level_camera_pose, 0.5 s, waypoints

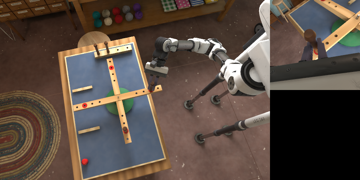R 83 930 328, -23 58 -78, -96 -1 28, 13. Base. Camera 1062, 0 95 32, 100 0 0
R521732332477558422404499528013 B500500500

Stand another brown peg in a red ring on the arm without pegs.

R521732332477558422404500528043
